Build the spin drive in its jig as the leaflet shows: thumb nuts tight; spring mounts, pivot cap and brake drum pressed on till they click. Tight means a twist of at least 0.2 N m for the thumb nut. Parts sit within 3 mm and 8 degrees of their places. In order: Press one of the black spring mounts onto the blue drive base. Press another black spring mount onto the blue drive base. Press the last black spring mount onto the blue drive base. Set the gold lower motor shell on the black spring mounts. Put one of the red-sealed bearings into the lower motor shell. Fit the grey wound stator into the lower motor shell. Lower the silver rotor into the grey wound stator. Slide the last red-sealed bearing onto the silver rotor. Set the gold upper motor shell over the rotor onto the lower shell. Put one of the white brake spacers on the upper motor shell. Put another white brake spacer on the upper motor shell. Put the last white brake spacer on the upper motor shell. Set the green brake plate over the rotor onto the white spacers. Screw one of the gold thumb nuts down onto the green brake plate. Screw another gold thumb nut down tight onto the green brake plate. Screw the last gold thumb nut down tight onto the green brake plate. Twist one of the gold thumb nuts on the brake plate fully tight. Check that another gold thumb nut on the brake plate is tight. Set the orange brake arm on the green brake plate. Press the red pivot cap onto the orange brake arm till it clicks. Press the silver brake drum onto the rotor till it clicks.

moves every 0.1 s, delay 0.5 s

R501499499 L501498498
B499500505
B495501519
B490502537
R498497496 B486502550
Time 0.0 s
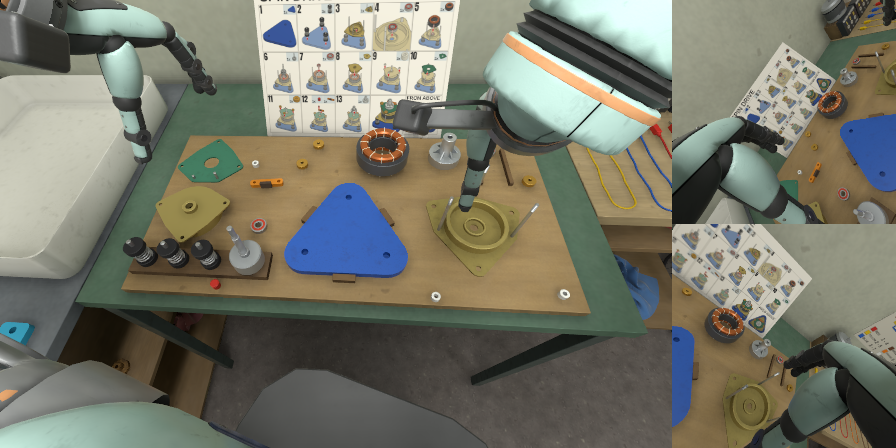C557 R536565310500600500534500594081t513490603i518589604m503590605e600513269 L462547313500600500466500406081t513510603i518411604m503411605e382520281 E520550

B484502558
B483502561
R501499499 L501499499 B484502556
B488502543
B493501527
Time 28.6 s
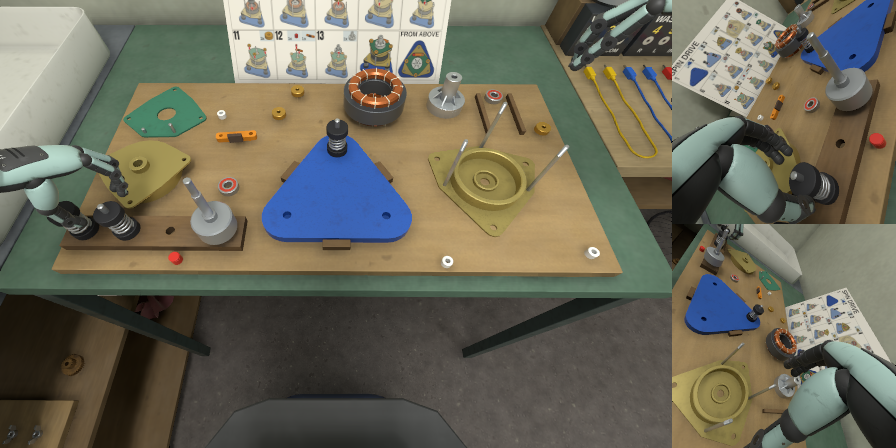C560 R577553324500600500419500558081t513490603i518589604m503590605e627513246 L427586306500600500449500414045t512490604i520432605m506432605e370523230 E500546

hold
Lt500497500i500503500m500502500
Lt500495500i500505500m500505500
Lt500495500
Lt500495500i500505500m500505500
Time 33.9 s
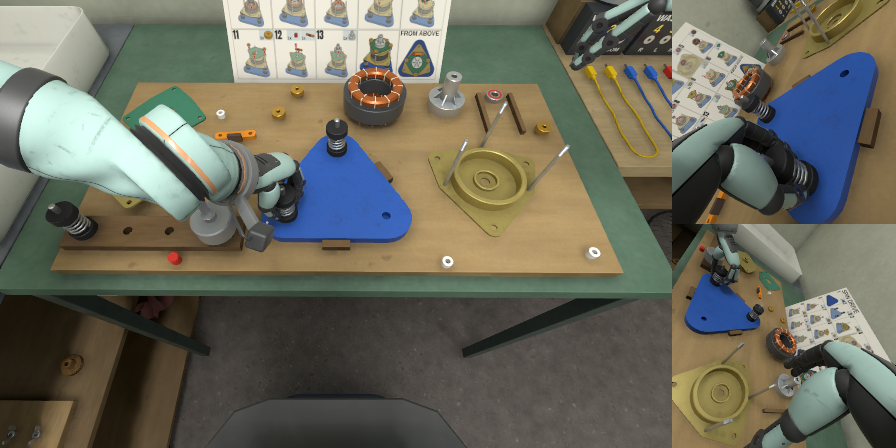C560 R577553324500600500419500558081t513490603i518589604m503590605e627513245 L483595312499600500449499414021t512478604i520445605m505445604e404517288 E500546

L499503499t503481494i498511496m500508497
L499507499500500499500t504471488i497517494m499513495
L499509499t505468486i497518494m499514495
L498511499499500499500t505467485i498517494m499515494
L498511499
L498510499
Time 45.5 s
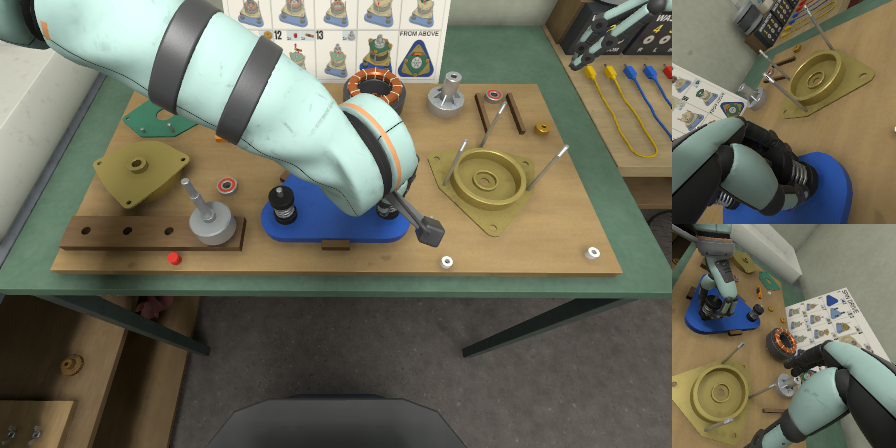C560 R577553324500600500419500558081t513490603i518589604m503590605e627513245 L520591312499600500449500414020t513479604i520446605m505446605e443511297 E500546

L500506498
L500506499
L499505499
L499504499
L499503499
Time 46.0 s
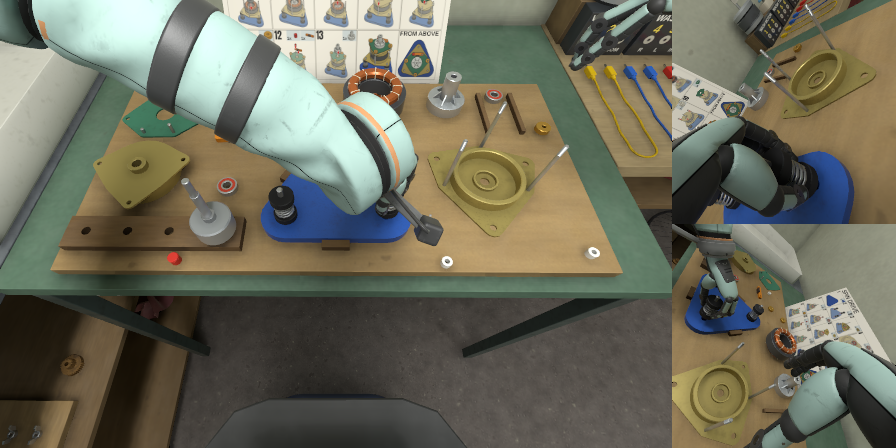C560 R577553324500600500419500558081t513490603i518589604m503590605e627513245 L520591312499600500449500414020t512479604i520446605m505446605e442511297 E500546

hold
hold
L499503498t502480495i498511497m500508497
L499507498501500500500t503470488i497516494m500513494
L499509498501501499500t504467486i497518493m500514494
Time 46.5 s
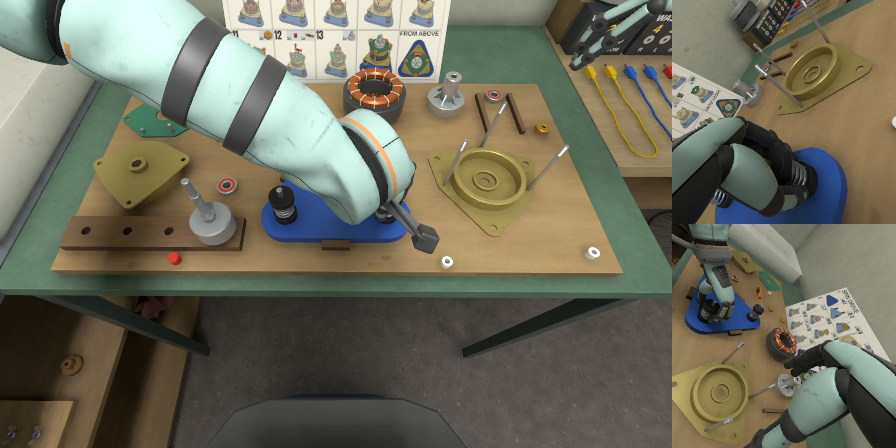C560 R577553324500600500419500558081t513490603i518589604m503590605e627513245 L520595312499600500449500414020t512479604i520446605m505446605e443513298 E500546

L499512498t505466486i497519493m500516493
hold
hold
L498505499
L498500498t503473490i498514495m500512496
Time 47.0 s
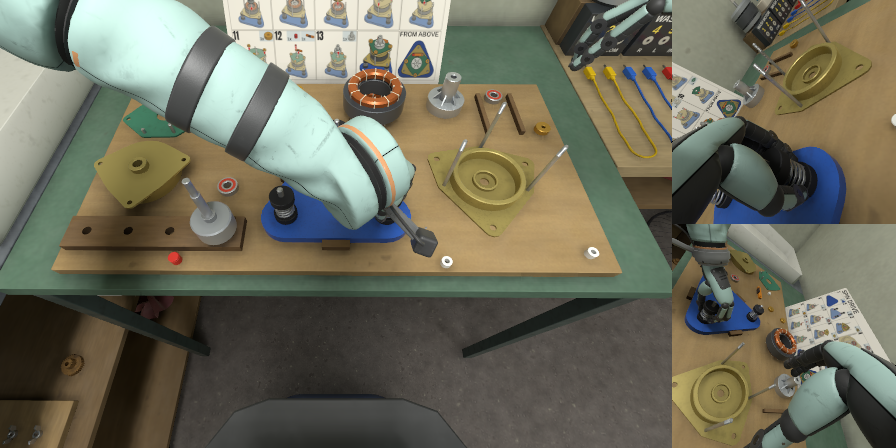C560 R577553324500600500419500558081t513490603i518589604m503590605e627513246 L520596312500600502449501414019t512479604i520447605m504447604e444515299 E500546

L499500498t501491498i499505499m500504499
L499500498t500501500i500500499m500500499
Lt500501500i500499500m500499500
Lt500502500i500498500m500498500
Lt500502500i500498500m500498500
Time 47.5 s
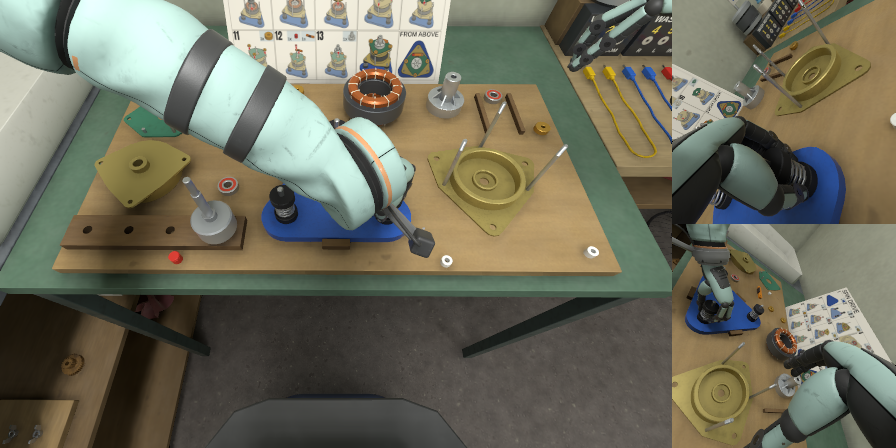C560 R577553325500600500419500558081t513490603i518589604m503590605e627513246 L520596312500600502448502414019t512479604i520447606m505447604e443515299 E500546

Lt500505500i499493500m500493500
Lt500509500i500486499m500485501
Lt501507500i500489500m500483501
Li500494500m500491501
Li500499500m501499500
hold
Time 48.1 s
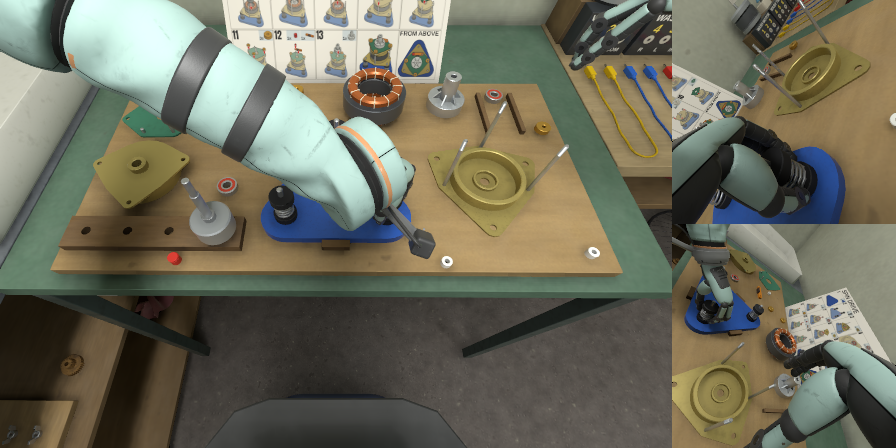C560 R577553324500600500419500558081t513490603i518589604m503590605e627513245 L520596312500600501448501414025t512482604i520443606m505445604e443515299 E500546

hold
hold
Lt500499500
Ri501500500
Rm501500500
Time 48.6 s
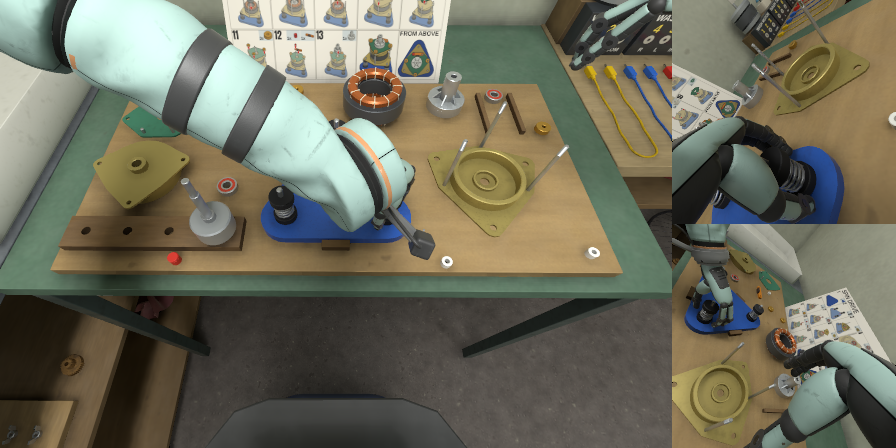C560 R577553324500600500419500558081t513490603i518589604m503590605e627513245 L520596311500600501448501414045t513489604i520432605m505431605e443515299 E500546

Ri502500500m502500500
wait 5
R498500499500505500500t500505501i500492501m500494500 L499492499t500501500
R496502500500512500500t500511501i500486501m500489500 L499483499
R494504500500519500500t500512501i500486501m500488500 L499473499
R493507500500526500500t500513500i500489500m500488500 L497465499e494476489
R491509500500532499500t500506500i500496500m500495500 L486465500500501500500
R489509501500536499500t500505500i500497500m500495500 L474468503500503500500
R488510502500537500500t500504500m500498500 L462474505500505500500
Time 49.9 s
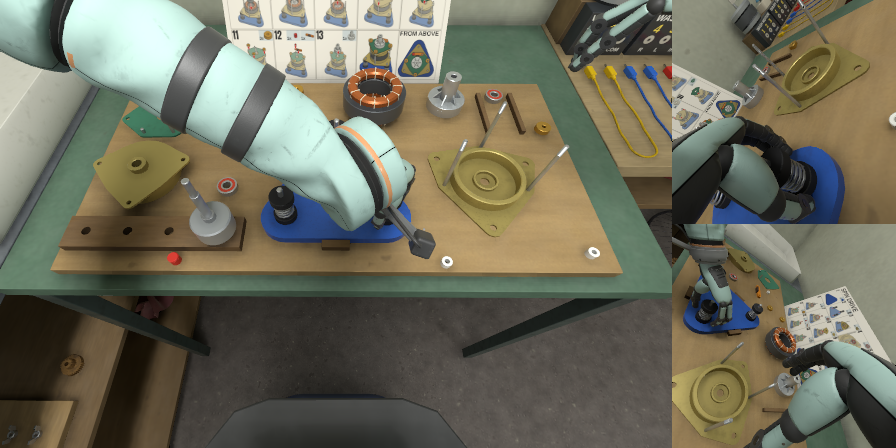C560 R577553324500600500421500561081t513491604i520587605m505589605e627513245 L520595311500600501448501414044t513489604i520432605m506432605e443514298 E500546

R489510502501537500500t500512500i500495500m500494500 L454480506500506500500
R489510501501537499500t500501500i500500499m500499500e484483523 L451484507500506501500
R490510501500538499500t500510499i500495499m500494499e477477529 L451484506499506501500
R490510501500538500500t500496500i500502500m500501500e471476532 L451484506499506501500
R490510502501538499500m500501500e466477535 L450485506500506501500
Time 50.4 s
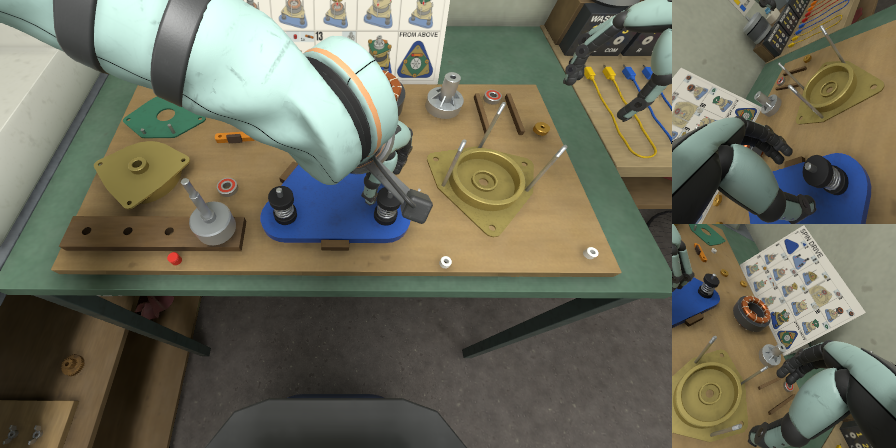C560 R573559325500600499462501592055t513505605i520572606m505574605e626513245 L514579313501600501447501416045t513490604i520432605m506432605e433503293 E500546

R491510502501538499500m500502500e463483537 L450486506500507501500
R490511501500538499500e460484535 L450486507499507501500
R490512501499538500500 L450486507499506501500
R491510502500537500500 L450487506500506501500
R492508501500533499500 L451487506500506501500
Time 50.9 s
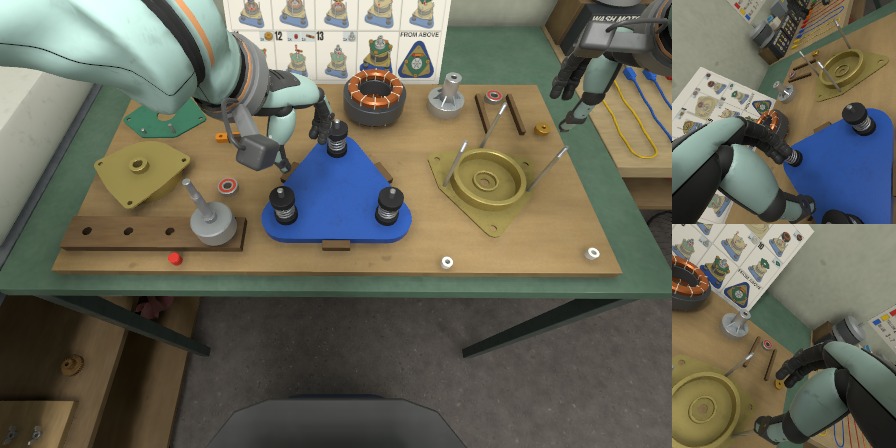C560 R568565327500600499532501595042t513514604i520568605m505569605e617503257 L489569316501600501437501422045t513490604i520432605m506432605e404503281 E500546

R493507500500529499500 L451486506499506501500
R495506500501522500500e469495513 L451486507499507501500
R497503500501514500500e474494507 L452487507499507501500
R499500499500507500500 L457488505500506501500
L463490504500505501500
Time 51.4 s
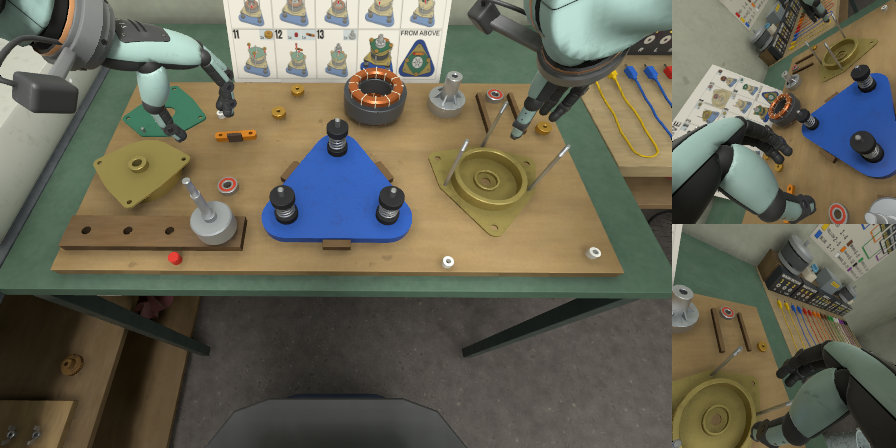C560 R564572328500600499587501550049t513509605i520571605m505571605e596494274 L462562320501600501428501431045t513490604i520432605m506432605e384510262 E500546

R501499499 L473492503
L482494502499502500500
L491496501
hold
hold
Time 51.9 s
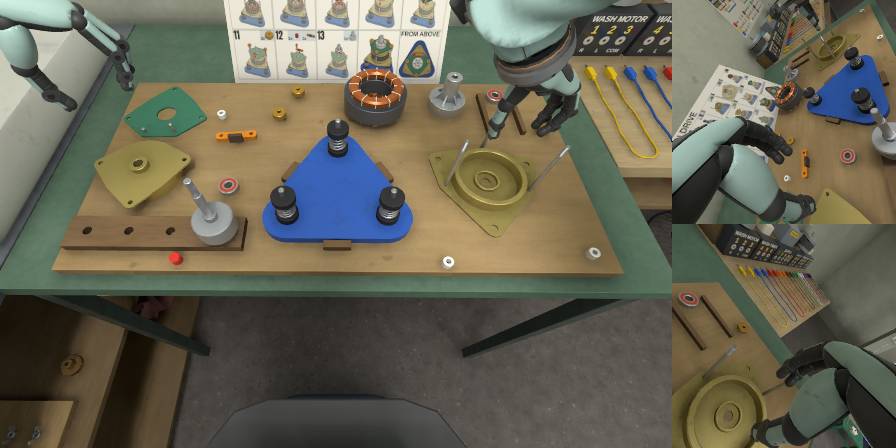C560 R561575329500600500599500516050t513509605i520571605m505571605e581490280 L436555324501600501420501440045t513490604i520432605m506432605e376515250 E500546

hold
hold
hold
R502499499 L503498498
hold
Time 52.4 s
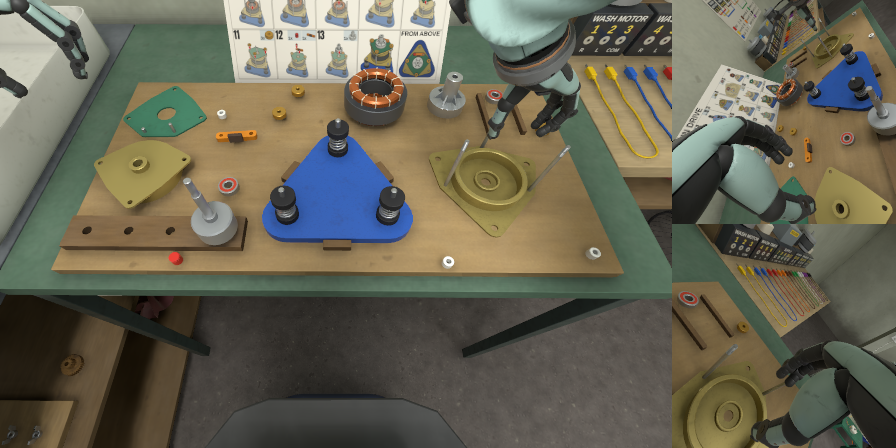C560 R561575329500600500599500516050t513509605i520571605m505571605e581490280 L426553325501600500418501443045t513490604i520432605m506432605e375516248 E500546

hold
hold
R502504499
R502510499e494503505
R502518499e489504508
R501525499e487507511
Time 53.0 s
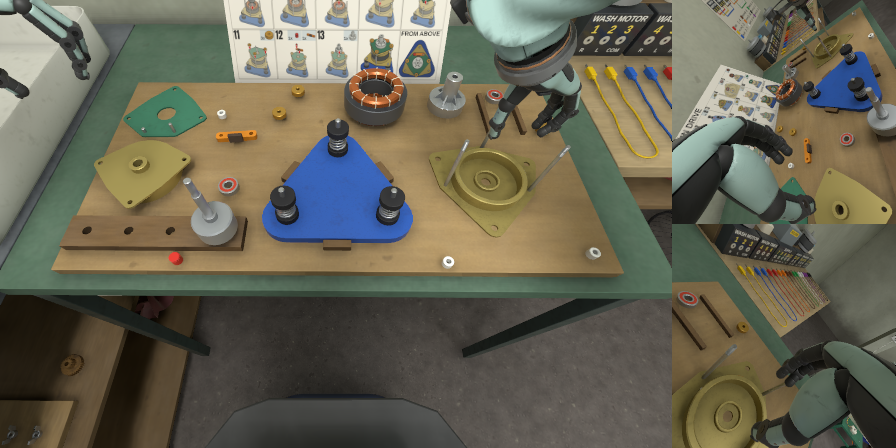C560 R561575329500600500599500516050t513509605i520571605m505571605e581490280 L427553325501600500418500443045t513490604i520432605m506432605e375516248 E500546

R501530499e484510513
R501531499e481511514
R501530499e481511513
R501526499e482512512 L502498499
R501520499e486510509
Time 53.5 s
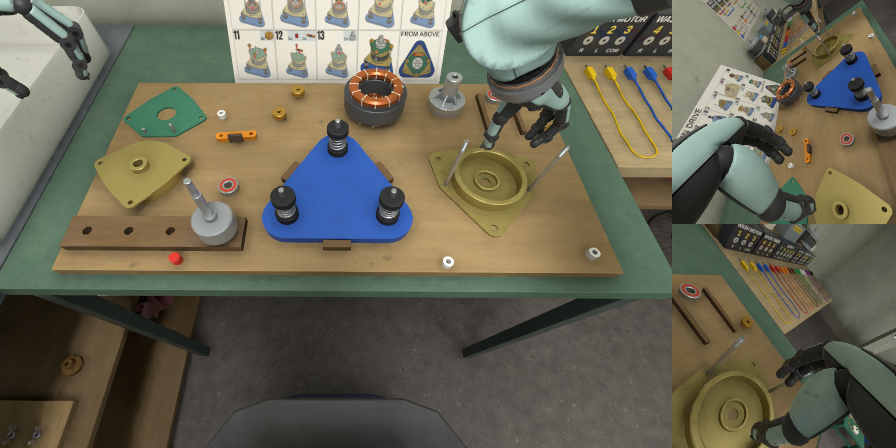C560 R562582329500600499599500516050t513509605i520571605m505571605e579491281 L427553325501600500418500443045t513490604i520432605m506432605e375516248 E500546

R501513499t500497500i500503500m500503500e490508507
R501506499t500491500i500508500m500508500
Rt500486500i500513500m500513500
Rt500484498i500513499m500517500
Rt500486498i500508500m500518500
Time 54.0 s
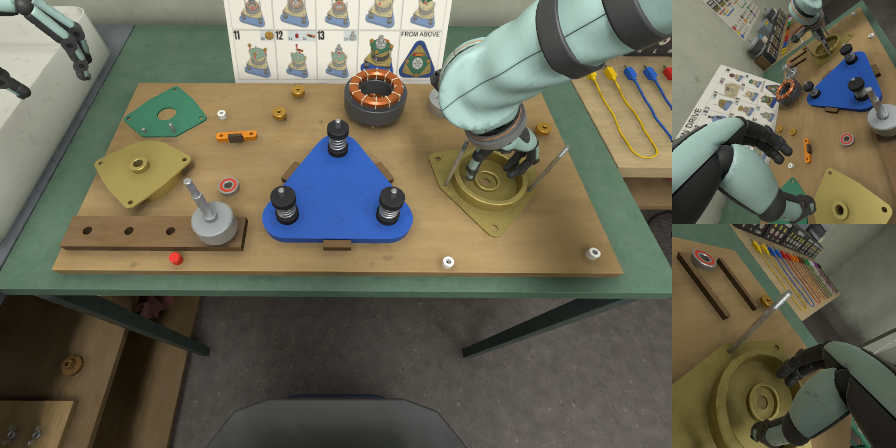C560 R562598329501600499599500516050t513509605i520571605m505571605e569497288 L427553325501600500418500443045t513490604i520432605m506432605e375516248 E500546

R501499499t500483496i500506499m500520499
Rt501480495m500522497
Rt501477493i500503499m500523496
Rt501475492i500504499m499524495
Rt501472490m499525493
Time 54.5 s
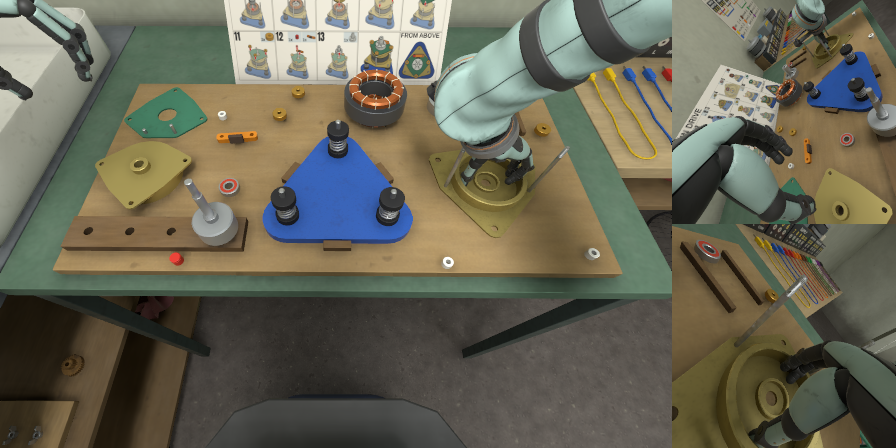C560 R562601329500600500599500516065t512503606i520584605m505577606e567499290 L427554325501600500418500443045t513490604i520432605m506432605e375516248 E500546

Rt502469488i501504498m499526492
Rt502467487i501505498m499527491
Rt502465486m499529490
Rt502464484m499530489
Rt504462483i501506498m499531489
Rt504460481m499533488
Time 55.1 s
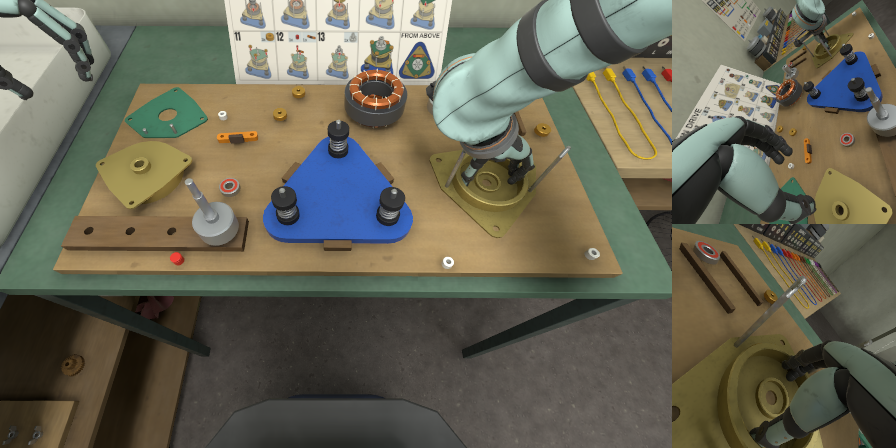C560 R562601329501600500599499516068t512504606i519587605m506581608e566499290 L427554325501600500418500443045t513490604i520432605m506432605e376516249 E500546

Rt504458479i501506497m498534486
Rt504456477i501506497m498535485
Rt504455477m498536485
Ri501504499m498537484
Rt503456478i501502500m497537484
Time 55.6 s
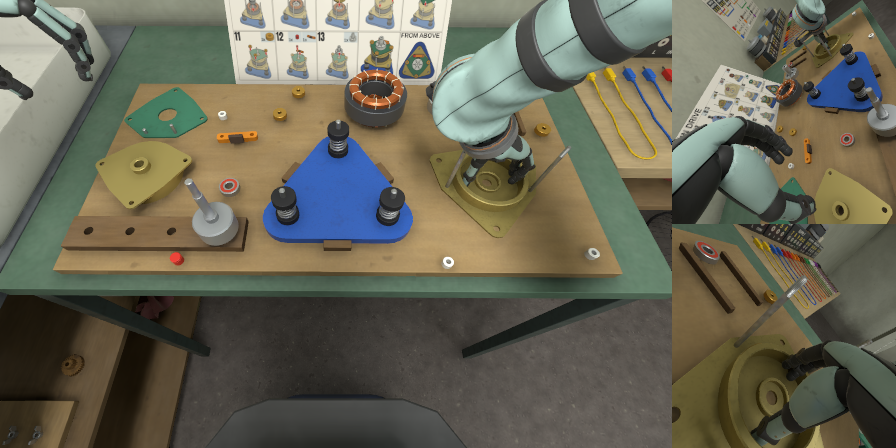C560 R562601329502600500599498516068t512503607i520587605m506581607e566499290 L427554325501600500418500443045t513490604i520432605m506432605e376516249 E500546

Rt504456478i501500500
Rt504455478m497536484
Rt505455478i500499500
Ri500501500m497536484
hold
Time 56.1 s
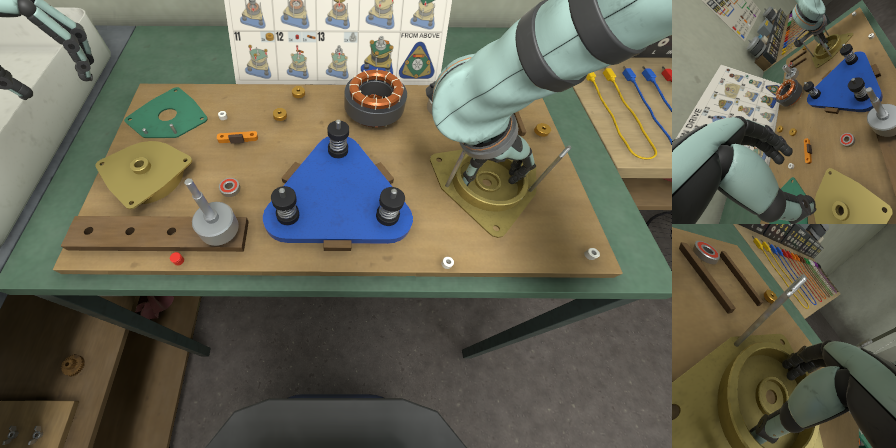C560 R562601329502600500599498516068t513504607i520587604m506582607e566499290 L427554325501600500418500443045t513490604i520432605m506432605e376516249 E500546

Ri500502500m497537484
Rt506455478
Ri499502500
Rt506455477m496537483
Rm496537483
Ri500502499
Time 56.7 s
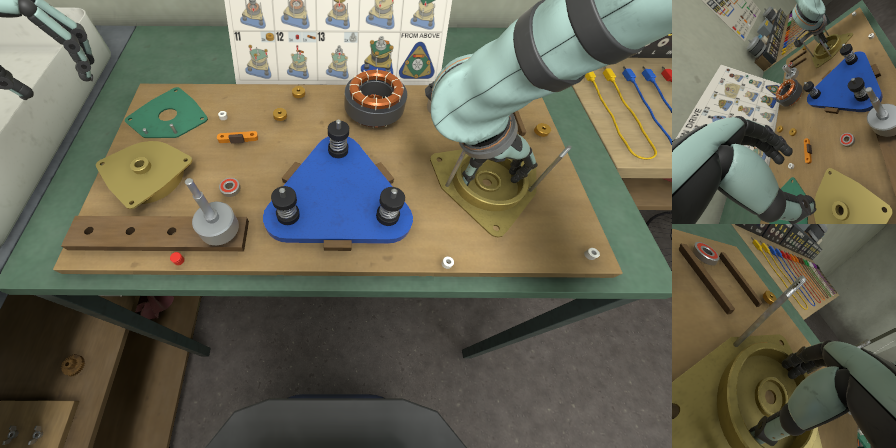C560 R562601329503600500599497516069t513504607i520588604m506584606e565499290 L427554326501600500418500443045t513490604i520432605m506432605e376516249 E500546

hold
Rt506455478i500503499
Ri500503499
Rt507456478
Ri501503498
hold
Rt506456479i501504498
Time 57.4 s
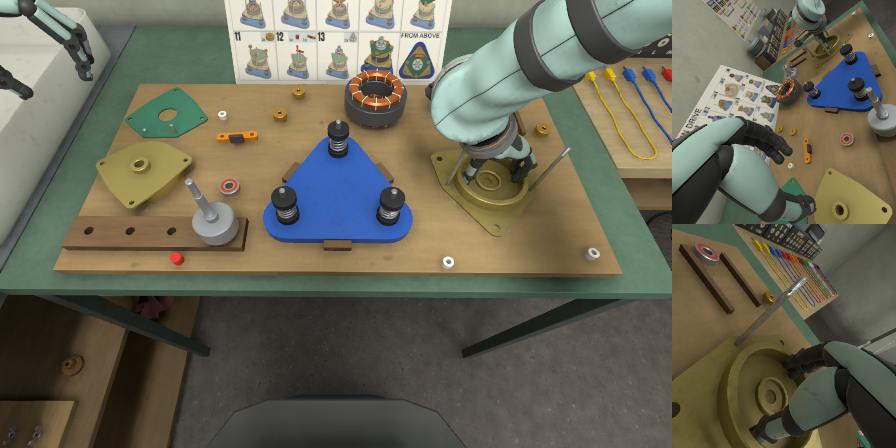C560 R562601329503600500599497516070t514504607i520588604m505585606e565499290 L427554326501600500418500443045t513490604i520432605m506432605e376516249 E500546

hold
hold
Rt507456479i501505497
hold
Rt507457479
Ri501506497
hold
Rt506457479m495537483
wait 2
Rt505456479i501507497
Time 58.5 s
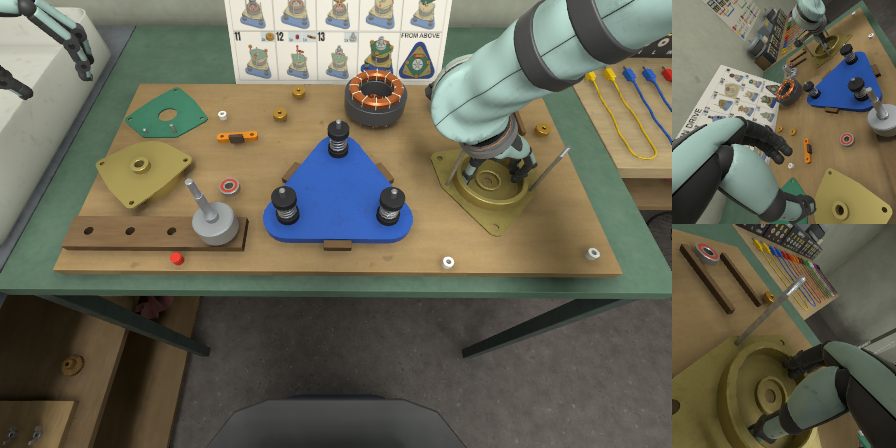C560 R562601329503600500599497516069t515505607i520588605m506585606e566499290 L427554325501600500418500443045t513490604i520432605m506432605e376516249 E500546

hold
Rt504456479
Rt503456479
Rt502456479
hold
R501499499t502456479i501507497
R501493499
R501484499500497503500t502457480
R499472498500486502500e521485486
R496461497500475500500t502458480e540487481
R491456497500467500500i501509496e554496480
R487458498501463500500t503459481m497535484e556505481 L501498498
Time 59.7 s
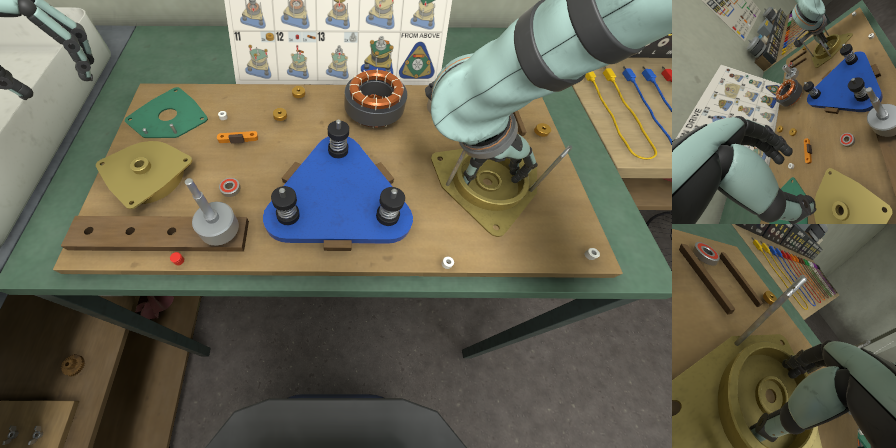C560 R562601329502600500599498516069t514505607i520588605m505586606e566499290 L427554325501600500418500443045t513490604i520432605m506432605e376516249 E500546

R483464498501462500500e544507483
R479474497501462499500i502509496m498535484e530507487
R476482496501462499500t504460482i502510496
R474487496500462500500
R473491496500462500500t504461482m498535484
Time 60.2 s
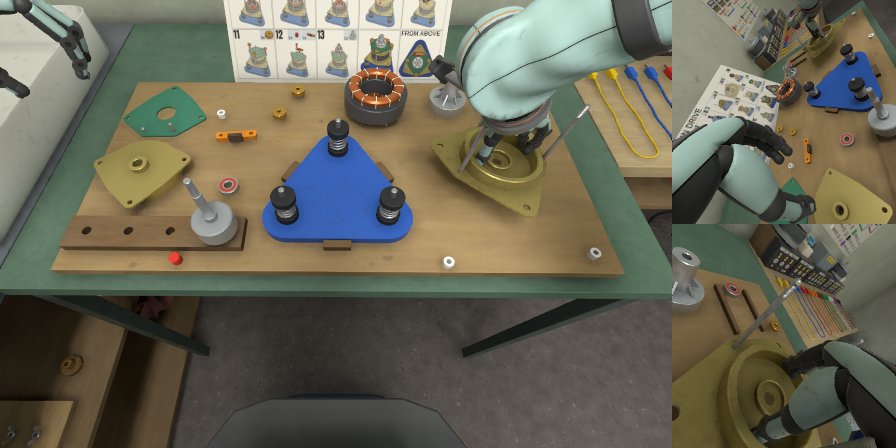C560 R559585328501600500587499549071t512504607i519588605m504587606e582492281 L427553325501600500418501443045t513490604i520432605m506432605e375516248 E500546

R474495496501462500500i503511495
R474497495501462501500t504461482
R474498496500461501500
R474499496500461501500i502512495e507512503
R474499496501462502500e502510505
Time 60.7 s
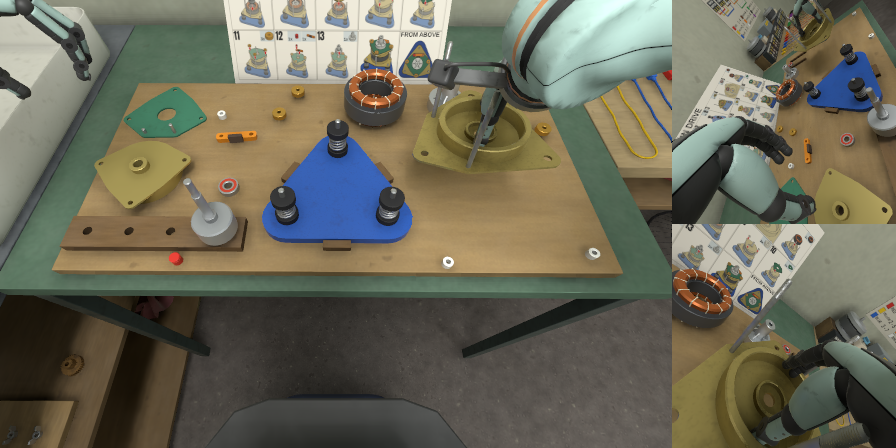C560 R547572327502600503532497595071t512504607i519587605m505587606e600496273 L427553325501600500418500443045t513490604i520432605m506432605e375516248 E500546

R473498496501461502500
R473499496500461501500t504461482i502512494
R473499496500462502500
R473499497500462502500m497535483
R473500497500462502500i500505498
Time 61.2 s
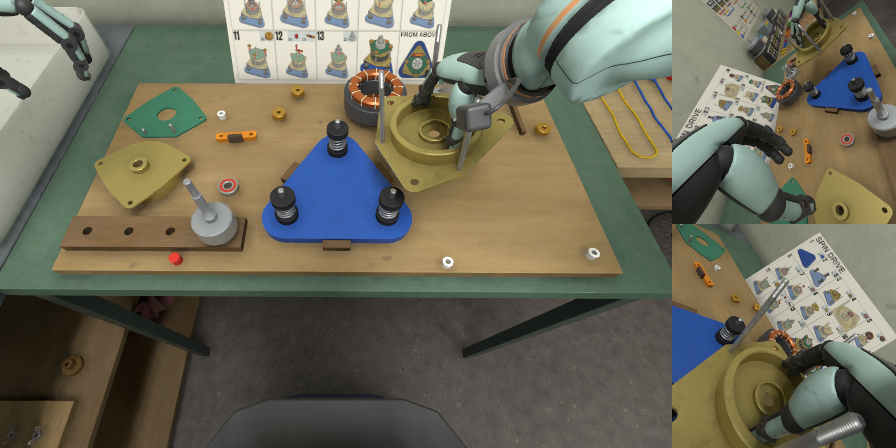C560 R532571326500600505460496592071t513504607i520588605m506587606e606503273 L427553325501600500418500443045t513490604i520432605m506432605e375516248 E500546

R473502496499462502500i499494504m500501499
R476502496499465502500t498510506i498491505m502478511
R479503497499469502500t496516509i499492504m502472513
R485506497499478502500t496517509m501480507
R492507497500488501500m501490503
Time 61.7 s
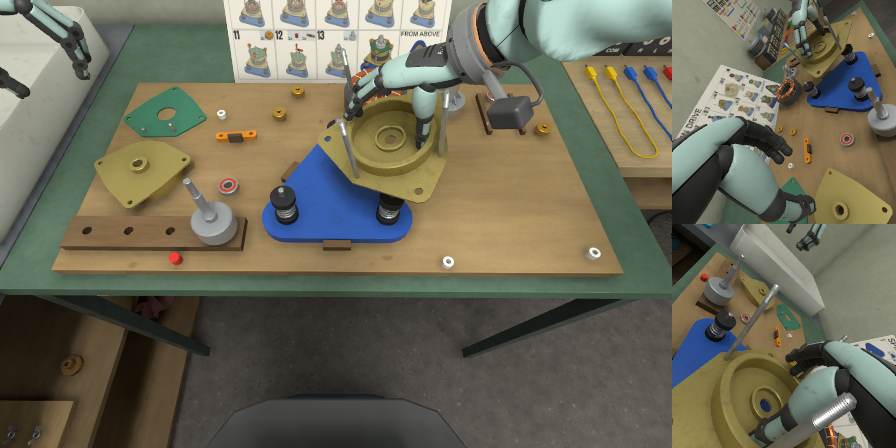C560 R518571324496600504409494541081t514487602i522598600m504607600e604511280 L427553325501600500418500443045t513490604i520432605m506432605e375516248 E500546

R497504498500495501500t499506502
Rt500503501
hold
hold
R501493499501505499500t500508501i500497501m500497500
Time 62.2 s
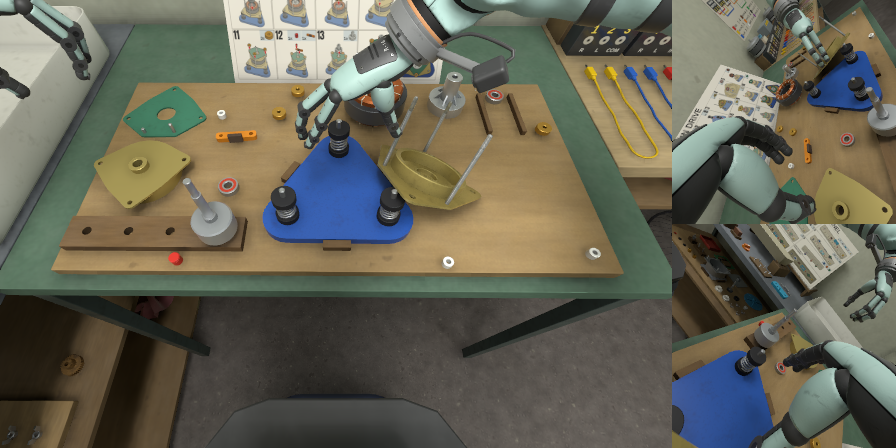C560 R505573323492600499402492481081t514483601i520590604m505594604e594526293 L427553325501600500418500443045t513490604i520432605m506432605e375516248 E500546

R502487499502511497500t500513501i500492501m500491500
R505482499502519496500t500515501i500489501m500488500e505471489
R509478501502526495500t500512500i500488500m500488500
R513480503502531493500t500506500i500489500m500488500
R516485504501535493500t500503500i500496500m500495500
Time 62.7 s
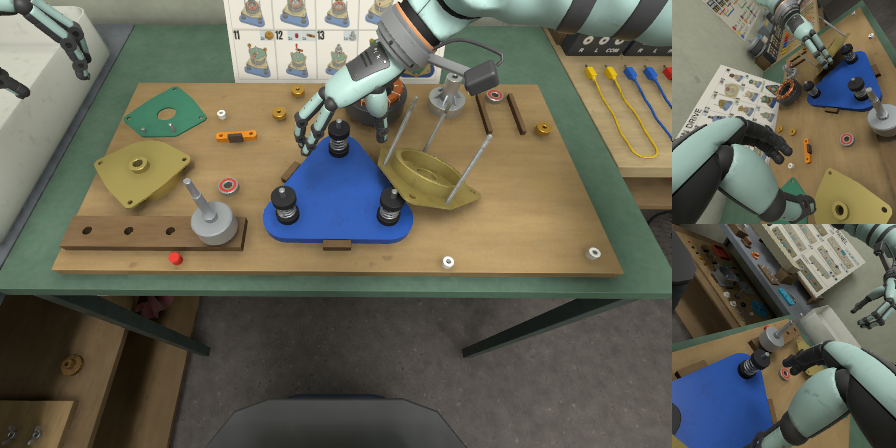C560 R504574323491600499403491478081t513490603i520589604m506590605e592527294 L427553325501600500418500443045t513490604i520432605m506432605e375516248 E500546

R518489505500536493500t500502500i500501500
R519492506499536492500t500506500i500499500m499500500
R519494506498537492500t500501500m500498500e480466486
R519496506497537492500t500503500i500499500
R518497506496537492500t500498500i500498500
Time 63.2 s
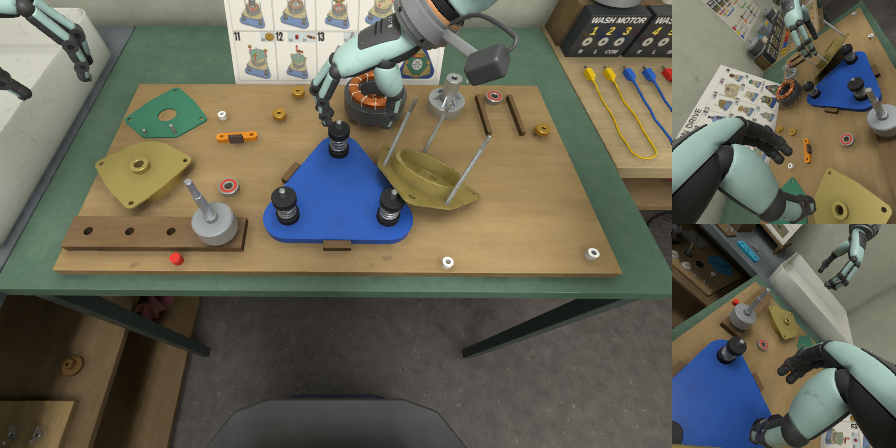C560 R509565325503600503403502524054t513507604i520573606m506573605e595512287 L427554325501600500418500443045t513490604i520432605m506432605e375516248 E500546

R519498506495537493500
R520499507495536494500e481492501
R521499507494536495500e486500506
R521499507493537496500e487502508
R521500506492537497500e490506510
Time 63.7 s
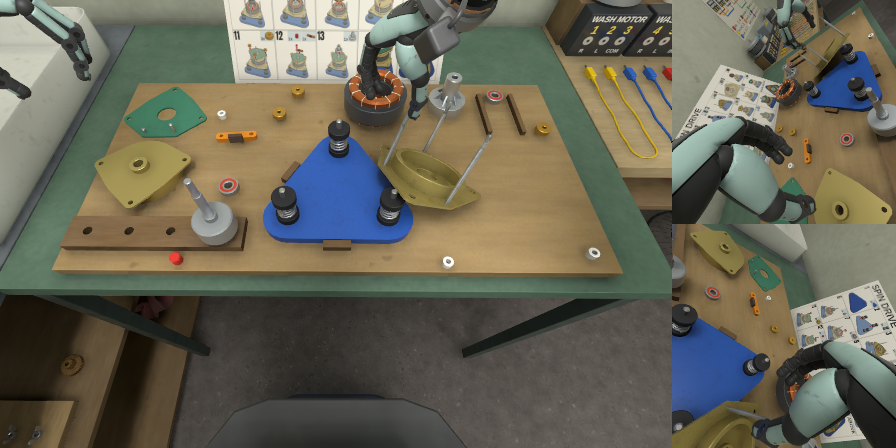C560 R520562328515598492442515580049t513510604i520572606m505571605e589493278 L427553325501600500418500443045t513490604i520432605m506432605e375516248 E500546

R521501505492537499500e495511512
R521502506492536500500e499514513
R521503506491536501500e500514512
R521506505492536502500e503517513
R519510504493533502500e509520512
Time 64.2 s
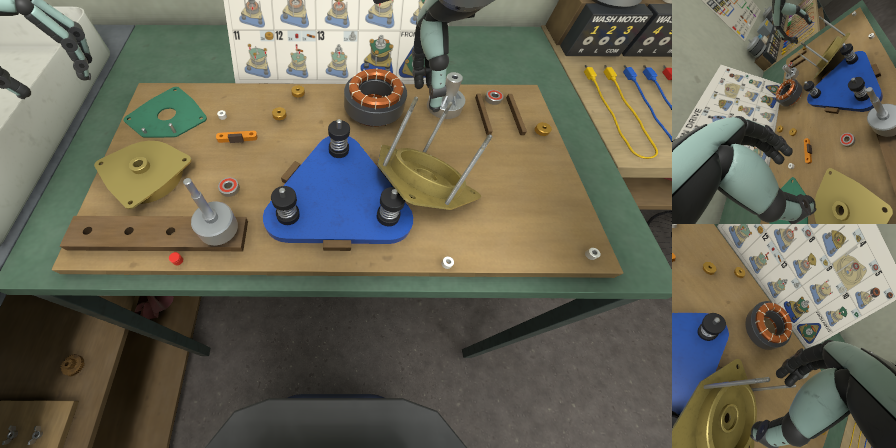C560 R530562332510595470509529595050t513509604i520571606m506571605e580488278 L427553325501600500418500443045t513490604i520432605m506432605e375516248 E500546

R517512503495528503500e508517510
R511512501497521503500e507514507
R506510499498514502500e505513507
R503505499499507501500e501509506
Re499505504
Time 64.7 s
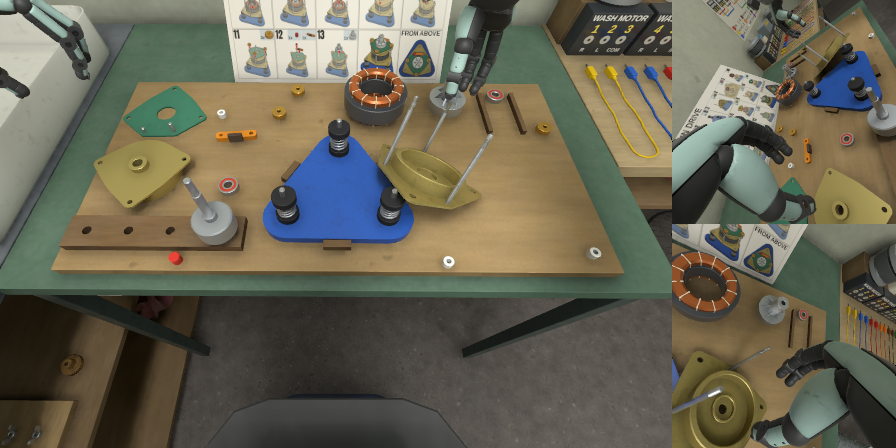C560 R541564335482589458565543563050t513509604i520571606m506571605e581494283 L427553325501600500418500443045t513490604i520432605m506432605e375516248 E500546

hold
hold
R498504496499500500500
R496511493
R494518490
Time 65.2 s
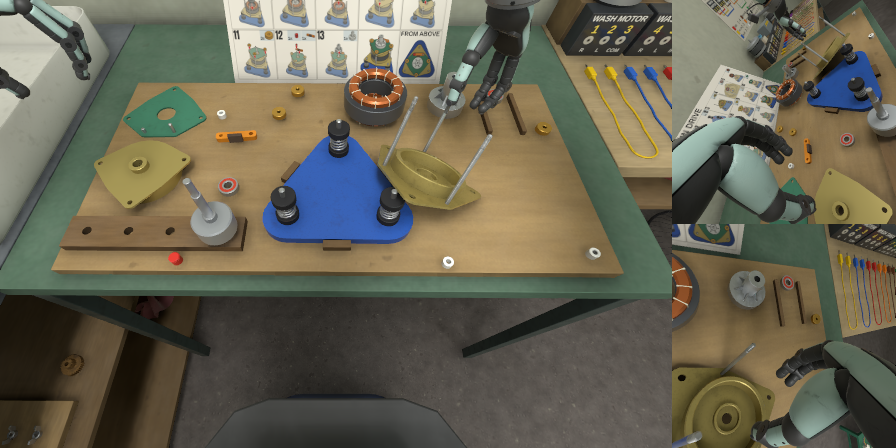C560 R544570336467586461579548539050t513509604i520571606m506571605e585500286 L427553325501600500418500443045t513490604i520432605m506432605e375516248 E500546

R491523488
R489527486
R489528485
R491524486
R493520489
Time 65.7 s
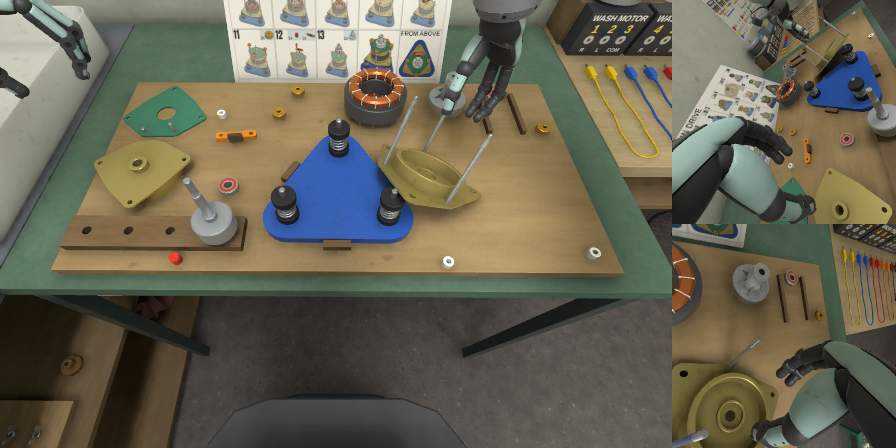C560 R543573334467586460579548538050t513509604i520571606m506571605e585501286 L427553325501600500418500443045t513490604i520432605m506432605e375516248 E500546

R495515492
R497510493t500497500i500503500m500502500
R499504496t500491500i500508500m500508500
R500500498t500486500i500513500m500513500
Rt500484499i500513500m500517500
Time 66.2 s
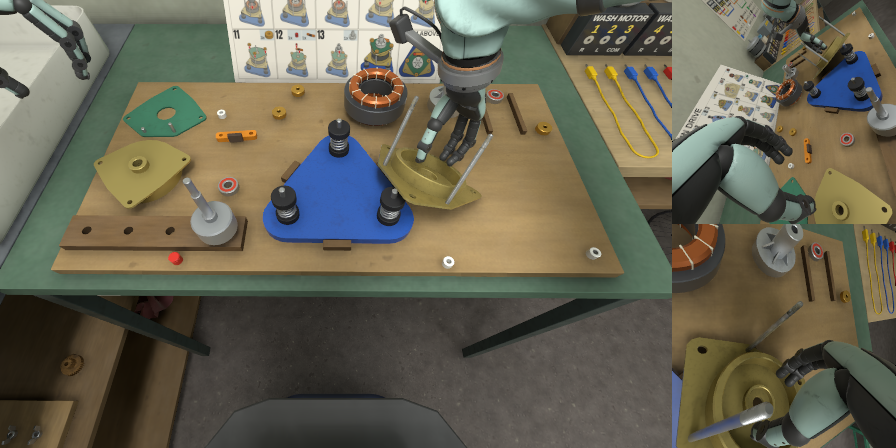C560 R537588327467586460579548539050t513509604i520571606m506571605e584506289 L427553325501600500418500443045t513490604i520432605m506432605e375516248 E500546

Rt500484497m500518499
Rt500483496i500506499m500520499
Rt501480494m499522497
Rt501478493m499523496
R501500498499500501500t501475492i500504498m499525495
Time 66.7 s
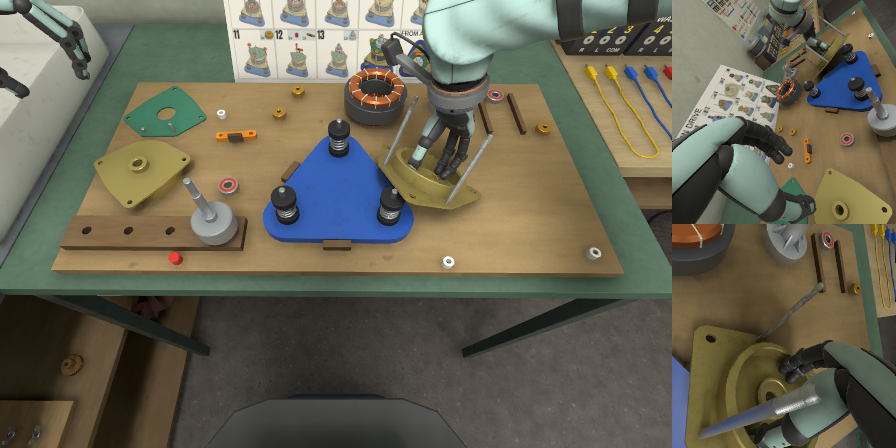C560 R535592325467586460579548539063t513503605i520581606m506575605e583508291 L427553325501600500418500443045t513490604i520432605m506432605e375516248 E500546

R501500498t501473491i500505498m499527494
Rt502471490i500506498m499529493
Rt502470489i500507498m499531492
Rt503468487i500507497m498532490
Rt503467486i500507497m498533489
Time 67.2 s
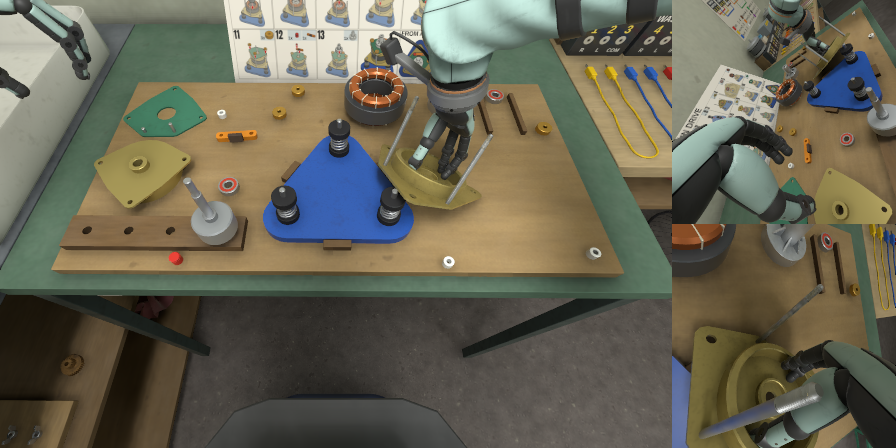C560 R535592325468586460579548539066t513503606i520586605m506579607e582507291 L427553325501600500418500443045t513490604i520432605m506432605e375516248 E500546

Rt503465485i500508497m498534488
Rt504463483i500509497m498535487
Rt504461482m498537486
Rt503458480i500509497m497537485
Rt503457478m497537483
Rt503456478i501509496m497537483
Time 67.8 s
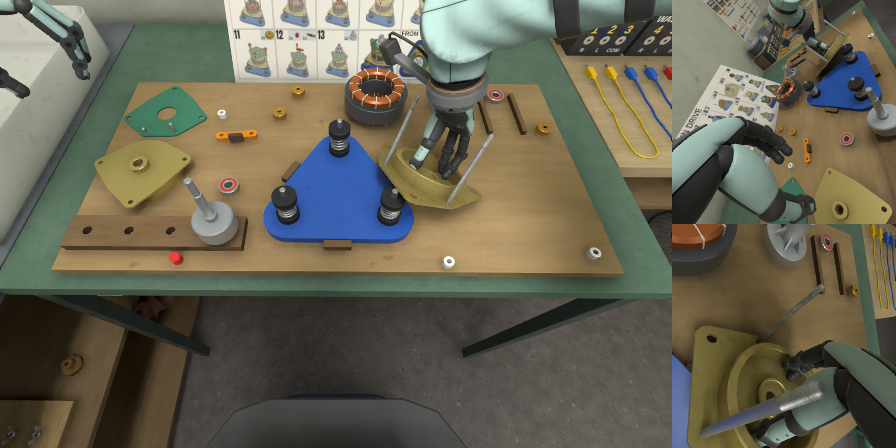C560 R535592325469586460579547539068t513503606i520586605m506581607e582507291 L427553325501600500418500443045t513490604i520432605m506432605e375516248 E500546

Rt504455477
hold
Ri501510496m496537483
Rt505456478
hold
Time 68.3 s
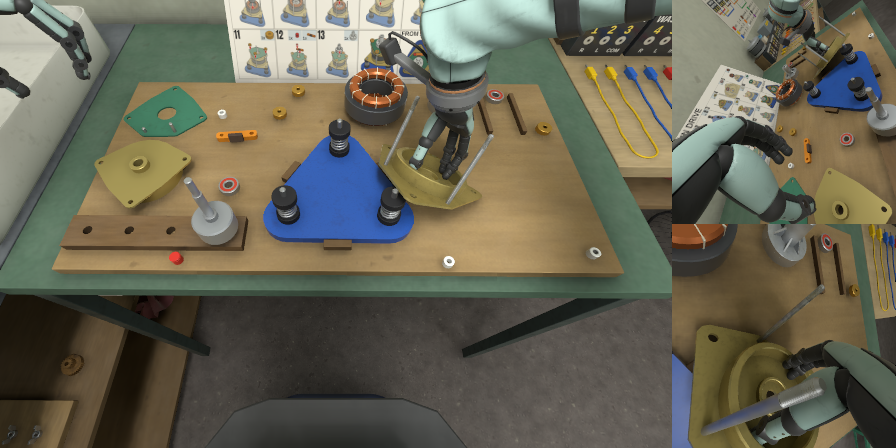C560 R535592325468586460579547539069t513504607i519588604m506583607e582507291 L427553325501600500418500443045t513490604i520432605m506432605e376516248 E500546

Rt505456478
Rt505456478i502510495
Rm495537483
Rt506456479i502509496
Ri502506498
Ri501504499
Ri501502500
Rt506456480i501500501m494535484
Ri501498501
hold
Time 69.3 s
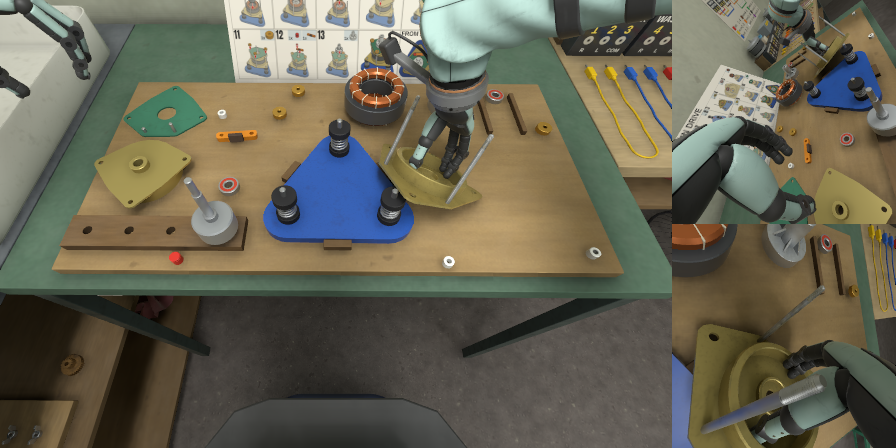C560 R535592326469586460579547539070t514504607i520588603m506586607e582507291 L427553325501600500418500443045t513490604i520432605m506432605e376516248 E500546

Ri500499500
Rt506456480i499502500
Rt506456479m494536483
Ri500502500
Ri500502499
Rt506456478i500503499
hold
